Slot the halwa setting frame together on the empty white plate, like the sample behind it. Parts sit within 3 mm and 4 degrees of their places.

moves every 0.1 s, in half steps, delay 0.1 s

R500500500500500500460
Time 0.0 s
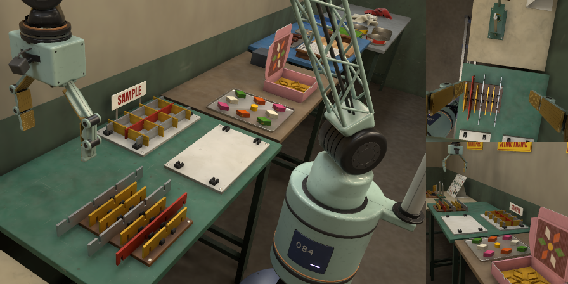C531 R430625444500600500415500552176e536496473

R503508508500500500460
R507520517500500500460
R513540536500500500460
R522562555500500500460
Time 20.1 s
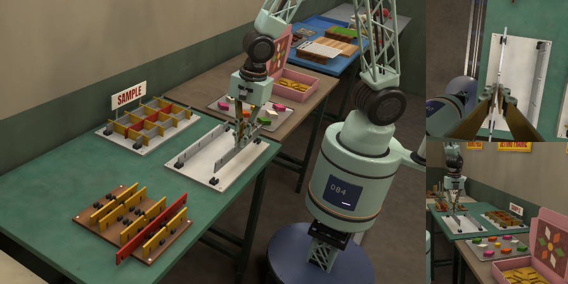C531 R548680554500600500415500553005e599488563

hold
R498502500
hold
hold
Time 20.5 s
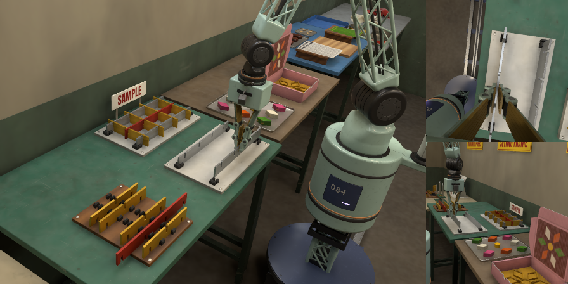C531 R548682554500600501415500552005e595489562

hold
hold
R500510502
R501520504
R500526502
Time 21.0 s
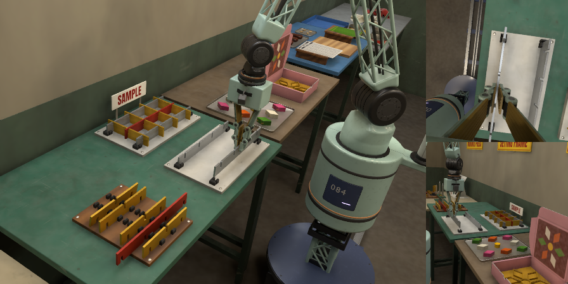C531 R548682554500600501415500552005e594490562

R502522502
R500520500
R500516500
R500510500
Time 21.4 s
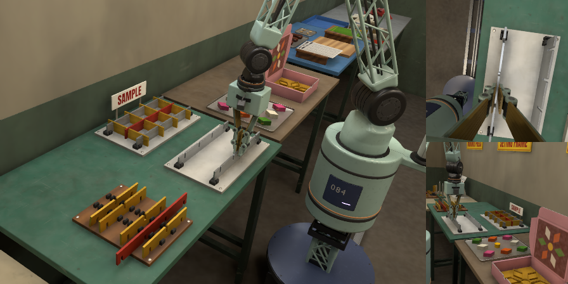C531 R548687554500600501415500552005e589492561

R500506500500500500518
hold
hold
hold
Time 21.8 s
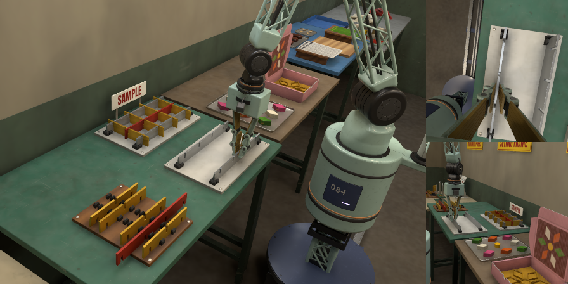C531 R548689554500600501415500552018e587493561

R500496500
R500484500
R497466496
R479446483
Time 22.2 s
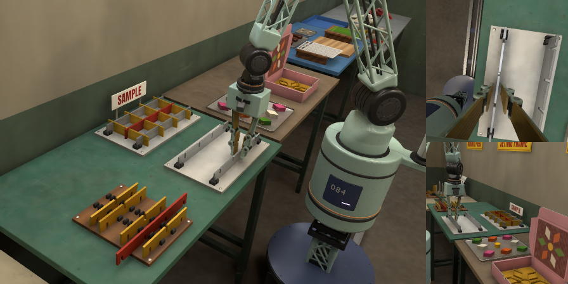C531 R548688554500600501415500552024e588493561

R457436466
R434450447
R416474433
R406494425
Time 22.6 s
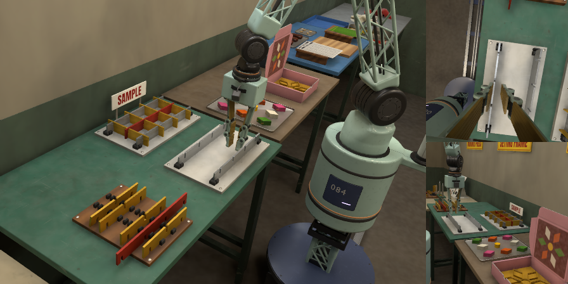C531 R540676548500600501415500552024e596489559

R406500425
R406502425
R406502425
R406502425
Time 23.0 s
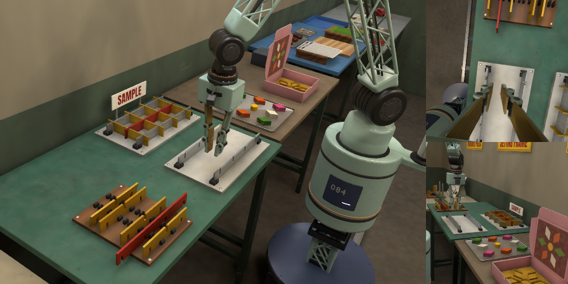C531 R521675533502600502415500552024e586495551

R406502425
R406504425
R406504425
R406504425
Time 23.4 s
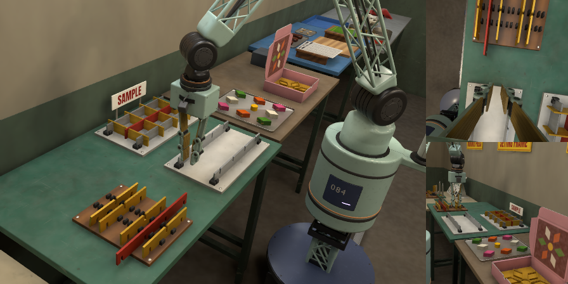C531 R502675518502600502415501552024e575503542

R406504427
R408504424
R406504425
R406504425
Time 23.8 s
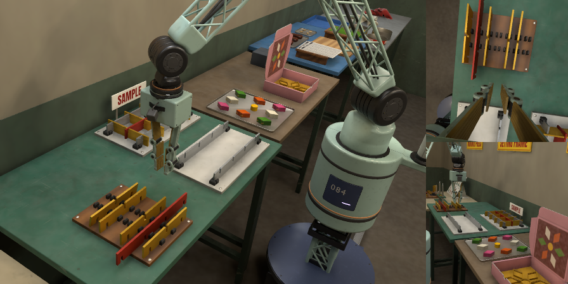C531 R483675502502600502415501552024e564514534

R406504427
R411506430
R418512435
R434522447
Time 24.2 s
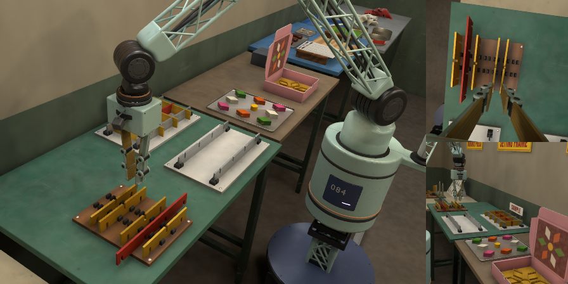C531 R465676487502600502415501552024e553527525

R452530461
R473528480
R489524492
R498514500
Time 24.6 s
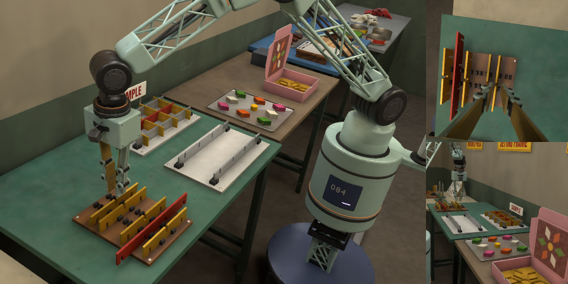C531 R454680479502600502415501552024e546537520

hold
hold
hold
R500514498
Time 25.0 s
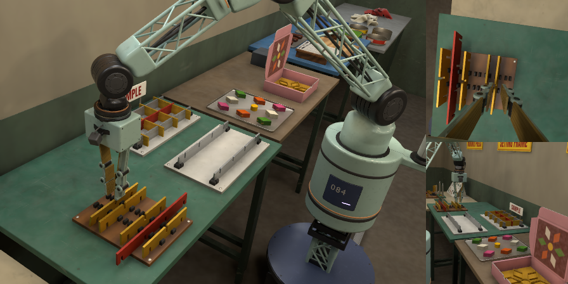C531 R454682479501600501415500552024e546537520

R499526496
R501534496
R502528500
R500518500
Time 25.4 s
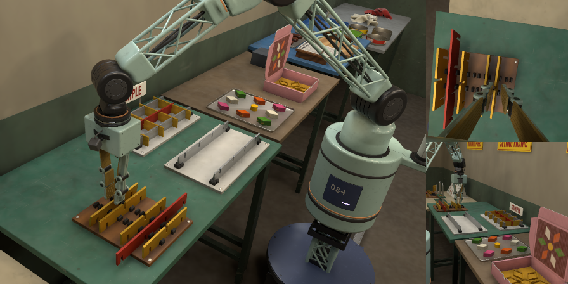C531 R454686478501600501415500552024e545539519

R498510500
hold
R500500500500500500476
hold
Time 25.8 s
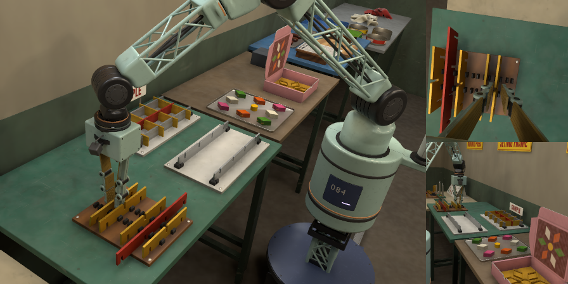C531 R454689479500600501415500552024e544541519

hold
hold
hold
hold
